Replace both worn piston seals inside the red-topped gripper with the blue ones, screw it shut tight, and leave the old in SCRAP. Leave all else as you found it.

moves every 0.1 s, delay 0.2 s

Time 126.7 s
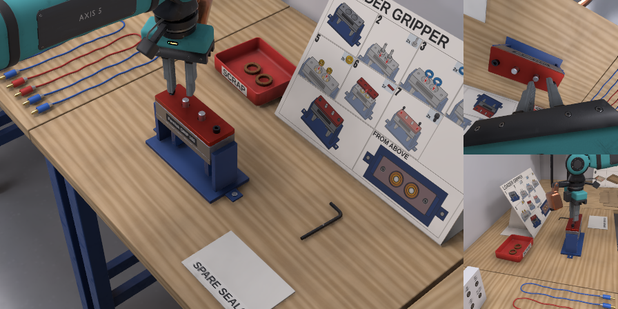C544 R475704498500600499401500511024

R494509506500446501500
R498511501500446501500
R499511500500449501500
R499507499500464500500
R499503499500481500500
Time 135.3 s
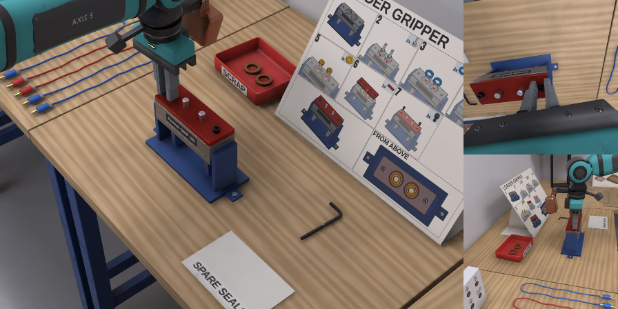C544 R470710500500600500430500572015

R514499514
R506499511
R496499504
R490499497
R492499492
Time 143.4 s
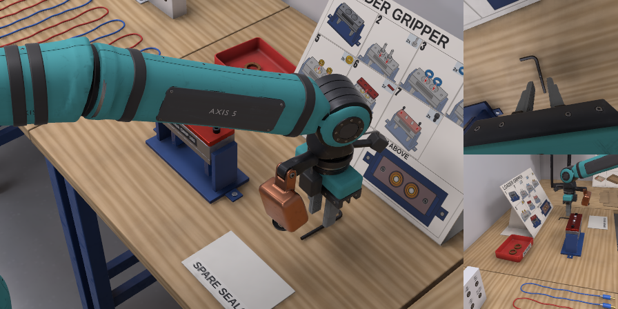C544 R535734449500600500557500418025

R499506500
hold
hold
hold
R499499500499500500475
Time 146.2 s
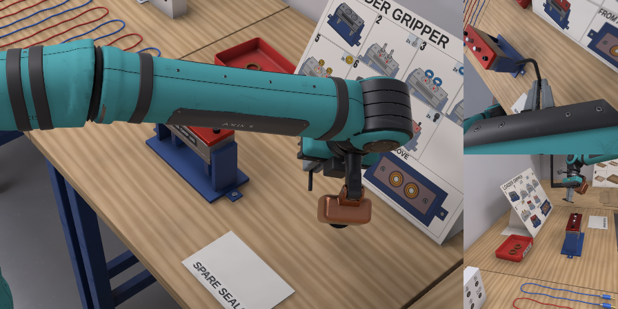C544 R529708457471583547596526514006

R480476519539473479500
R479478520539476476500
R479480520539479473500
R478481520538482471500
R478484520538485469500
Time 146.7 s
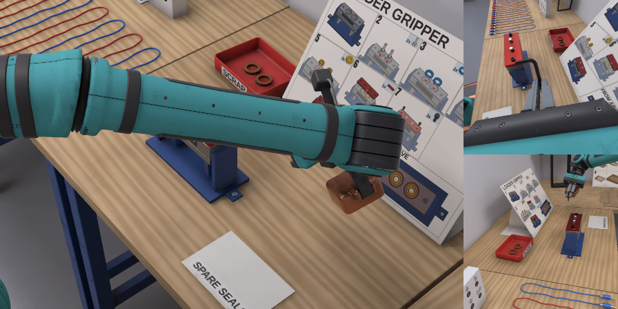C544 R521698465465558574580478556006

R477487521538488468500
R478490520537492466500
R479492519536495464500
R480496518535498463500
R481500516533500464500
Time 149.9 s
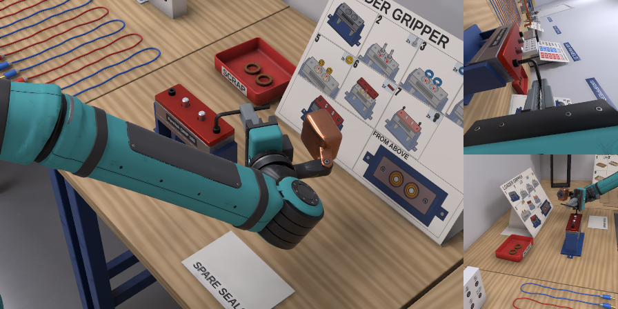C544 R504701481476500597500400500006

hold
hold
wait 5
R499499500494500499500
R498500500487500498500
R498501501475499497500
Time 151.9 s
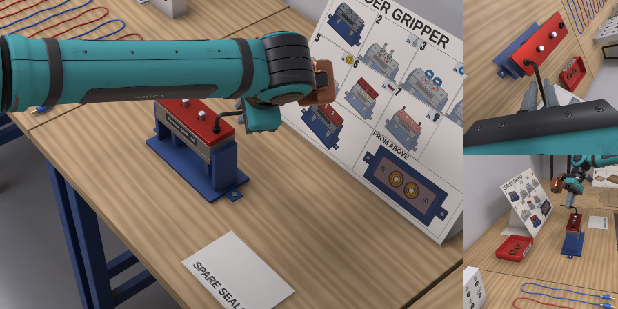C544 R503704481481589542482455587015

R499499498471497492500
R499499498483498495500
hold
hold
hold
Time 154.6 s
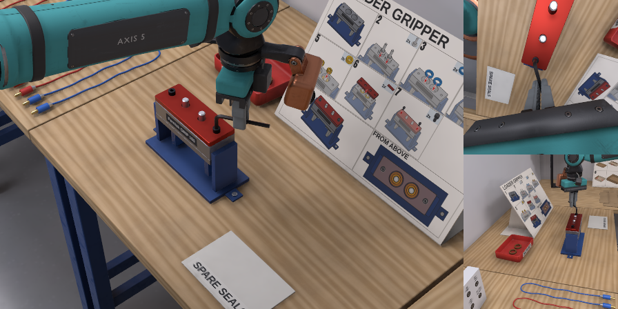C544 R502703473500600501537499593005

R491501490500525501500
R490501491500525501500
R489501491500524501500
R488501492499524501500
R487501492499524501500
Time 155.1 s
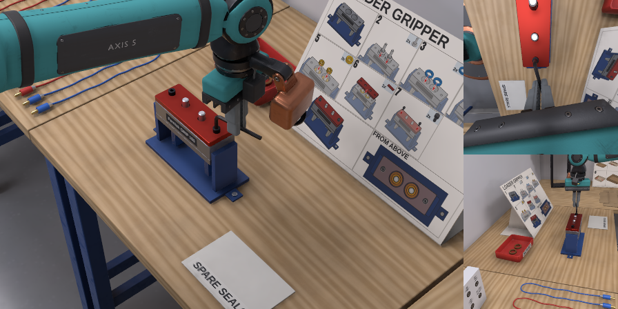C544 R500703470501600501565499576005

R487501493499524502500
R486501493500524502500
R485501494500524502500
R484501495500525502500
R483501496499525502500
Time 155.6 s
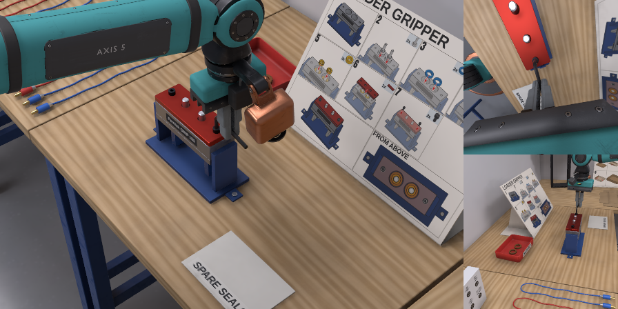C544 R497703468502600501589498546005

R483501497499525503500
R482501498500524503500
R482501499500524503500
R482501500500524502500
R481501502500524503500
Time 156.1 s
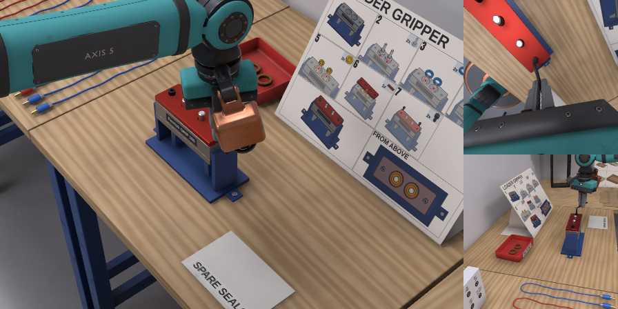C544 R494703467502600500599498515005

R481501503500524503500
R481501504501524503500
R482501505501521503500
R484501505501516503500
R486501505501510503500
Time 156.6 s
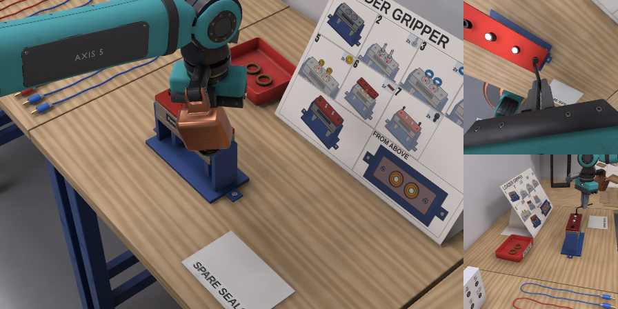C544 R490703467503600499598497481005

hold
hold
hold
R496500502501495503500
R501499500501489504500
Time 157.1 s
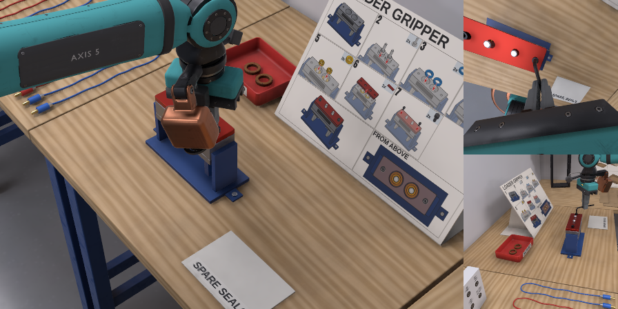C544 R489703467503600499595497470005

R504499500501486503500
R505499500501485502500
R503500500501489501500
hold
R500500501
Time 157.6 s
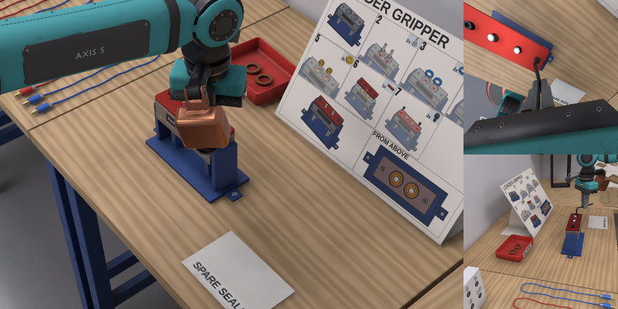C544 R490703467500600499599500484005

hold
hold
R500497501
R500494500
R499489500501500501500
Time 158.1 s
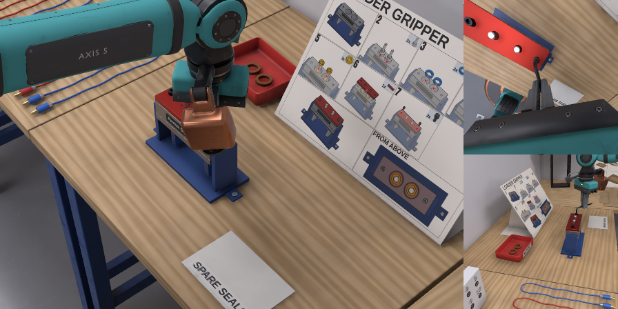C544 R490703467499600500599501487005

R499485500501499503500
R502483502501491503500
R506483504500480502500
R512492511500462501500
R516496518500448501500
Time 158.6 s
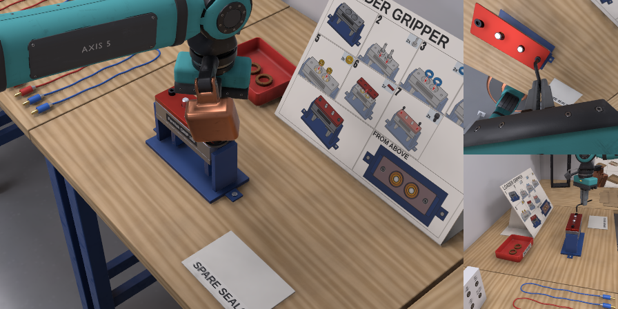C544 R491699467497600500600503492005

R517499524500439500500
R516499528500437500500
R512499531501436500500
R509499534501436500500
R504499536501436500500
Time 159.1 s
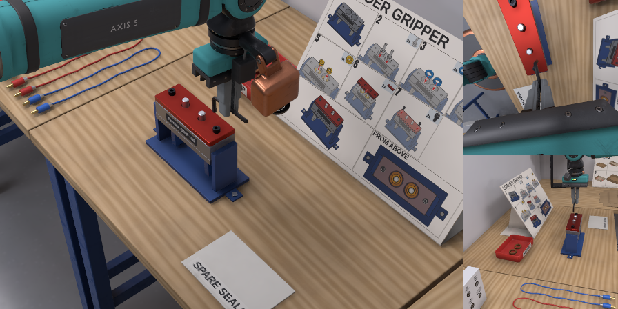C544 R497697476497600497575505566005

R500499537501436500500
R494499537501436500500
R490499536501436500500
R483499534501436500500
R479499532501436500500
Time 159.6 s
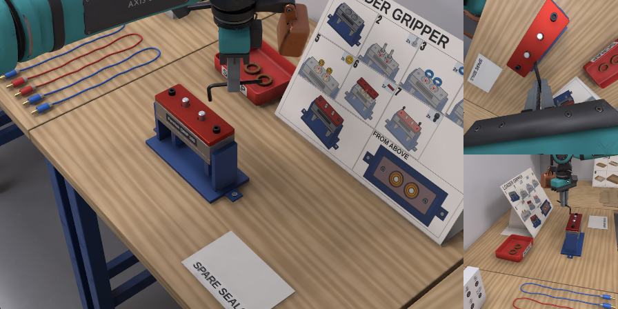C544 R499698492500600495488505599005

R474499529501436500500
R470499525501437501500
R466499520500437501500
R464499515500436501500
R462499510501436500500
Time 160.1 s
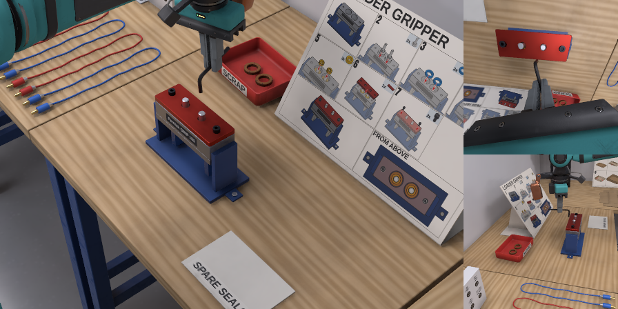C544 R489698506504600498412504547005

R462498505501436501500
R462498500501436501500
R463498496500436501500
R464499492500436501500
R467499489500438501500
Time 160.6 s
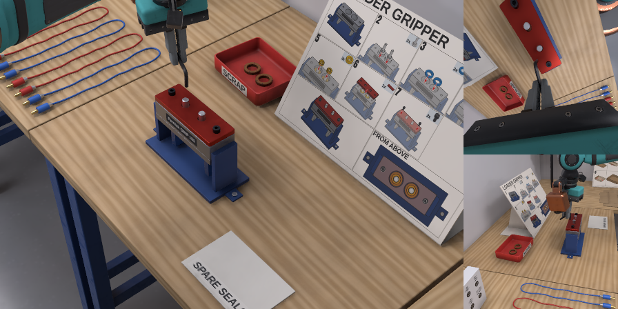C544 R473697509504600502411504454005

R474499488500448501500
R482499490500461500500
R491502493500478500500
R496505496500490500500
R499505498
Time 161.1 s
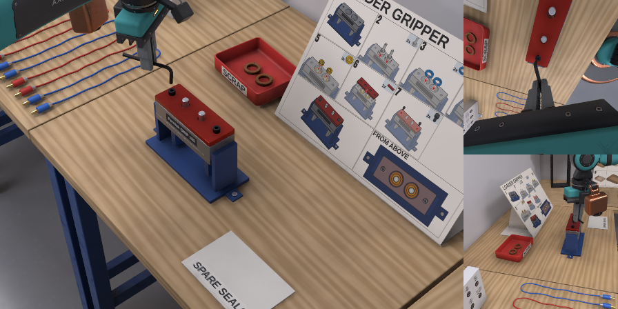C544 R461698505501600504472504404005

hold
R499500499500500500500
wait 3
R500499499
hold
R500499498
hold
hold
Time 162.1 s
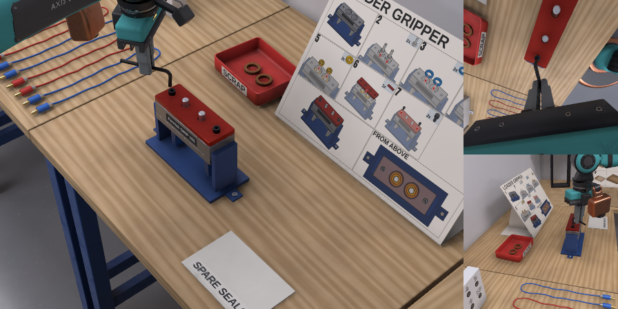C544 R461699505501600504475504403005

R500499499
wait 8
R500501499
R501504499
R501506499
R500506499
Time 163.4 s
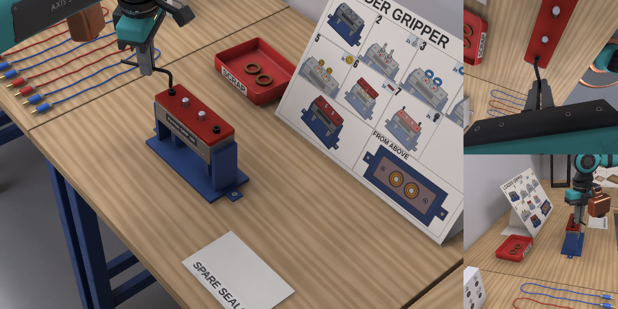C544 R461700505501600504475504403005

R499505499
R499504499
hold
R499501499
hold
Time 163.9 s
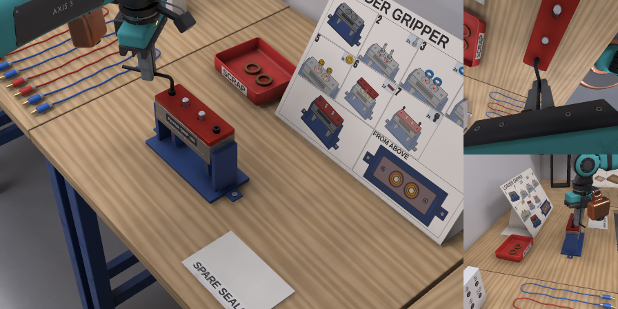C544 R462702505501600504475504403005

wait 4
R499501500
R500502500501500501500
R500503501501503501500
R501503502501508501500
R502503504500514501500
R503503506500520501500
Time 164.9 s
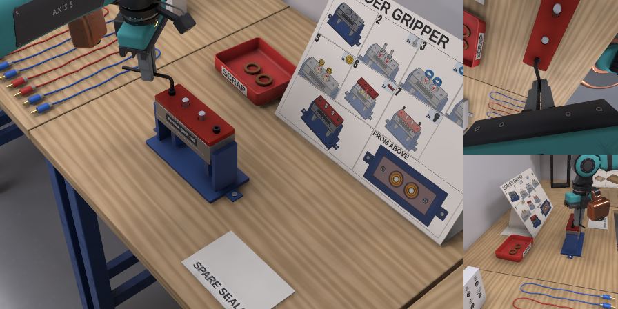C544 R462703505501600504473504404005

R504502507500523501500
R505501507501524500500
R506501507501524500500
R507501507501525499500
R508501507501525500500
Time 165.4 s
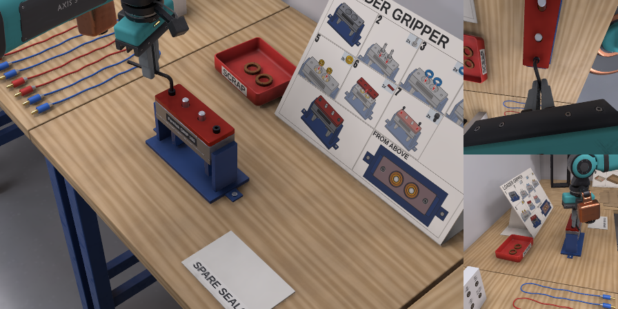C544 R463703508501600503447504415005

R509501506501525500500
R510501506501525500500
R511501505501525499500
R511501505501525499500
R512501504501525499500
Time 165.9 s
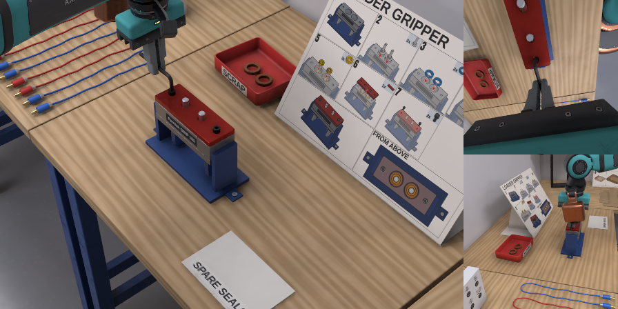C544 R465703510502600503421503439005

R513501503500525499500
R513501502500525499500
R514501501500525498500
R515501501500525498500
R515501500500526498500
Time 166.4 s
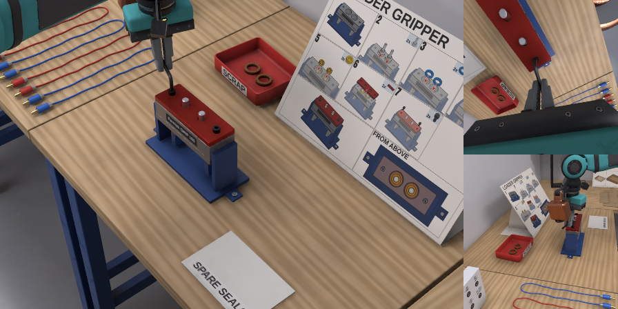C544 R469703512502600501404502473005

R515501499500526498500
R516501497500525498500
R516501496500525498500
R516501495500526497500
R516501494500526497500
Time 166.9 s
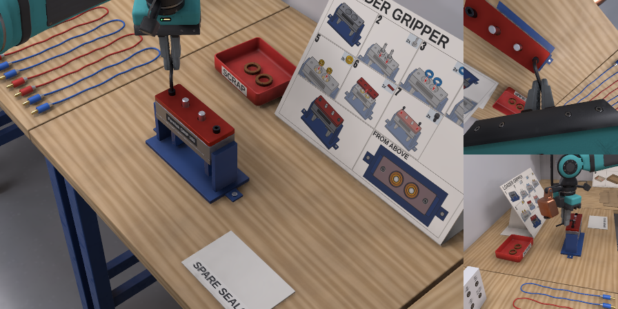C544 R472703513502600500400502508005

R516501493499526497500
R516501491499526498500
R516501490499526498500
R515501489499526498500
R515501487498526497500
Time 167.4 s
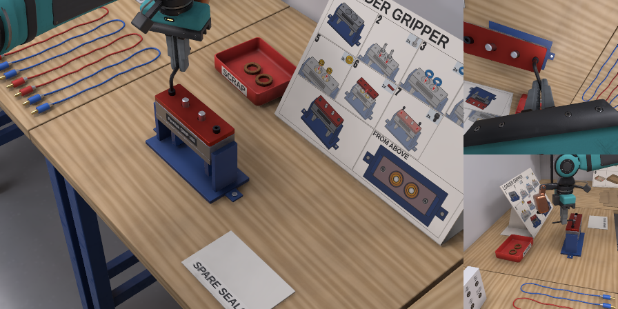C544 R475703512502600500408502539005

R514501486498525497500
R513501486498522497500
R511501486498517498500
R510501487498512498500
hold
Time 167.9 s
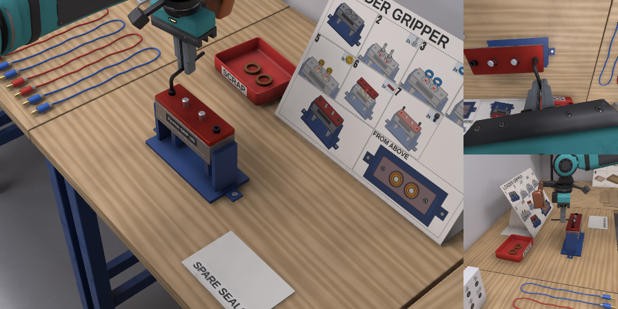C544 R478703510502600500426502567005

hold
R507501490
hold
R506500491497501498500
R502500494497496498500
R498499499497491498500
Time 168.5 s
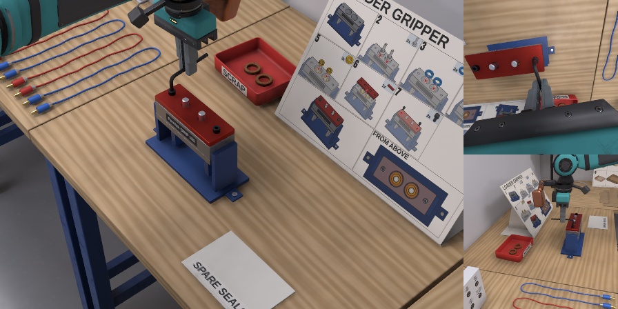C544 R479703510502600500430501571005

R496499500497488498500
R496499500498487498500
R497499500499490499500
R498499499
hold
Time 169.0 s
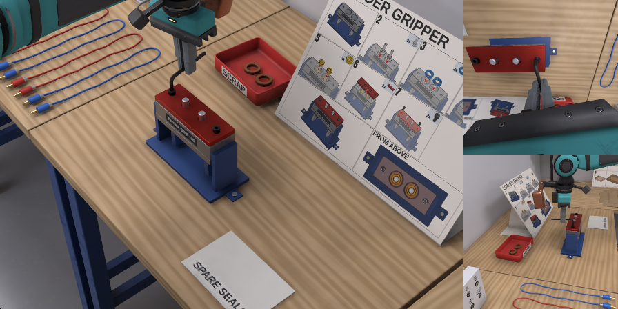C544 R478703510504600499421504561005

hold
hold
R499499498500500500511
hold
hold
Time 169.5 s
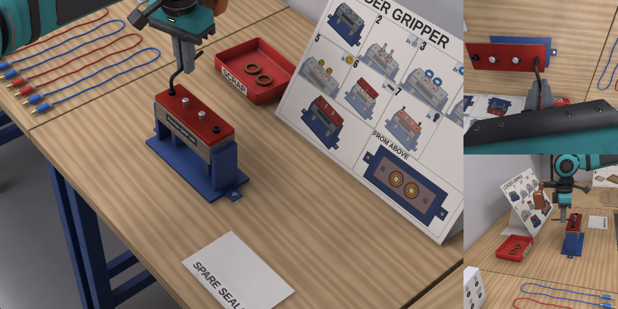C544 R478703510504600498419504559006

hold
hold
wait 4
R500500501501500505500
R500500502504500511500
R500501503510501523500
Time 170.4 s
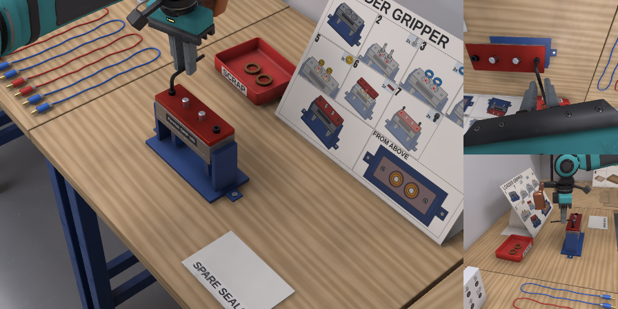C544 R478703510504600498419504559016

R500500503516501533500
R500500503520502539500
R500499503523503541500
R500498503525504540500
R500497502527504539500
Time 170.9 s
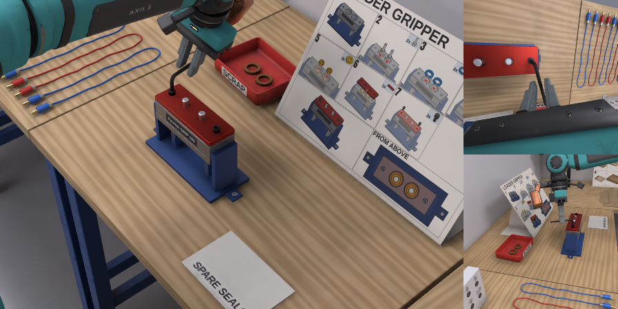C544 R478704512465592516427462557016

R500496502527504538500
R500497501527504538500
R501496501527504538500
R501497501527504537500
R501497500523504532500
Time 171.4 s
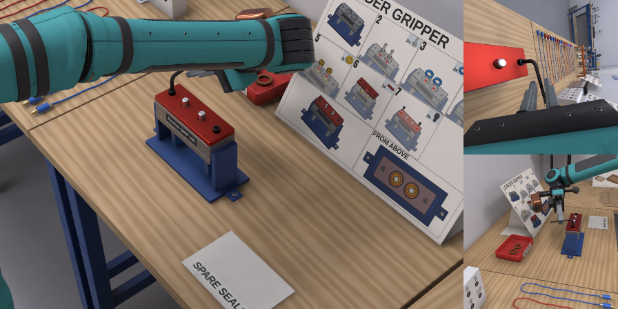C544 R478703513424541550471409531016

R500498500518503525500
R500498499511502516500
hold
hold
R499499500
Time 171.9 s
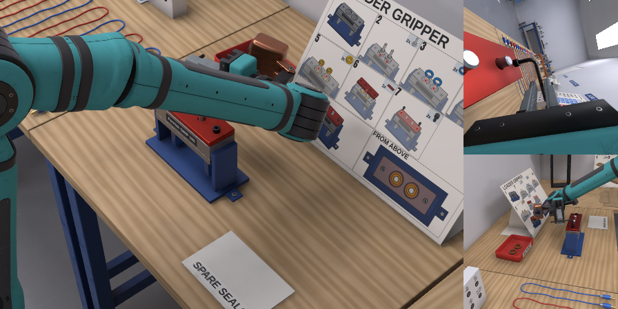C544 R479702513419500559505400508016

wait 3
R498499500
hold
hold
R499499500
R499499500
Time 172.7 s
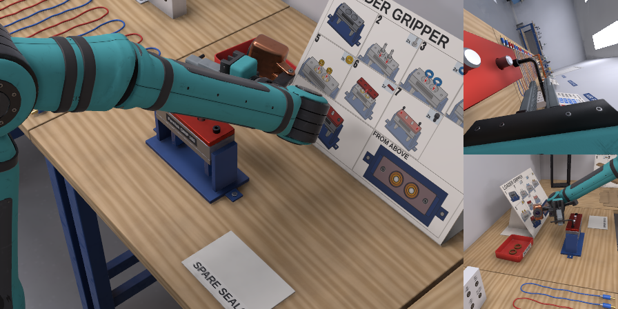C544 R479703513419500558506400508016

hold
hold
R499499500500500500484
hold
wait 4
R499497499
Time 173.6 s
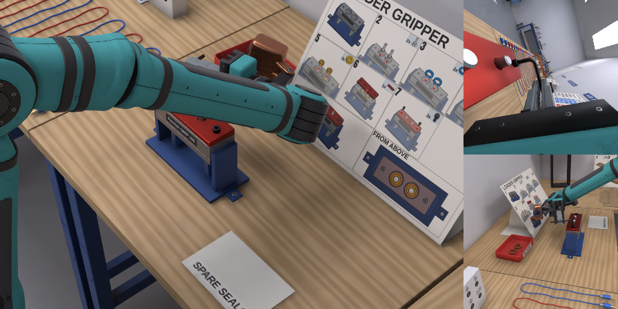C544 R478702514419500558506400508006

R499493499
R499488499
R499484499
R500481498
R502480497499500500500
R505479494490500502500
R508482490479501505500
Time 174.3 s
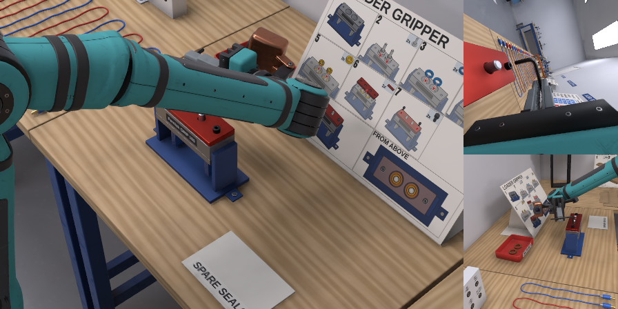C544 R478698513419500558506400508006

R513486484466503508500
R518491478458506510500
R522496473453509510500
R524500471451511510500
R525503469451514510500
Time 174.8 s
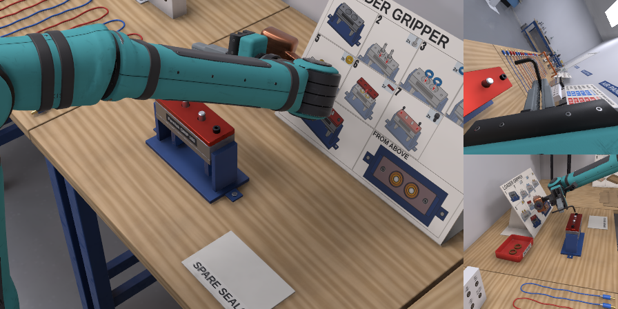C544 R483691509420513558514409540006

R526506469452516510500
R527507468453519509500
R527508468453521508500
R528508468454524507500
R527508468455526505500
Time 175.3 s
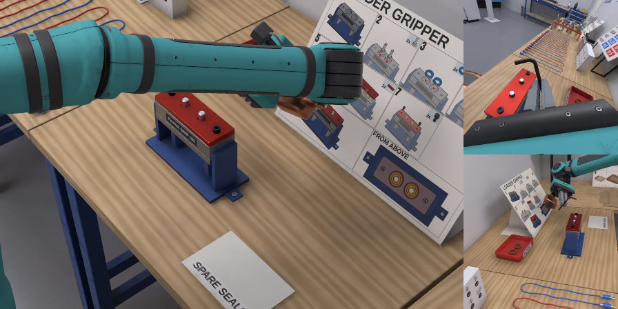C544 R494693496428542555540461583006

R528508468457529504500
R528507467459531503500
R528507467461533502500
R528507467462535500500
R528506467464537498500
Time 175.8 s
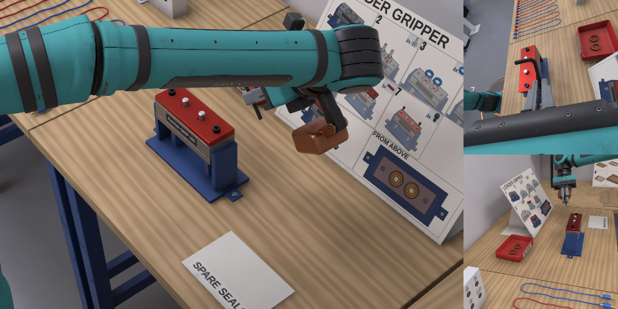C544 R507697482443569543573519566006

R529506467465539497500
R529506467468540495500
R530508467470542493500
R529509467473543491500
R528512468475544489500
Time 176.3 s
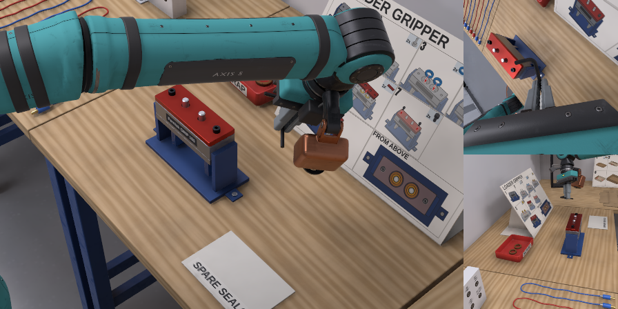C544 R519700467464589527593537501006

R526516470478545487500
R524521474481544486500
R518527479486536487500
R513532485491525490500
R508536490495513494500
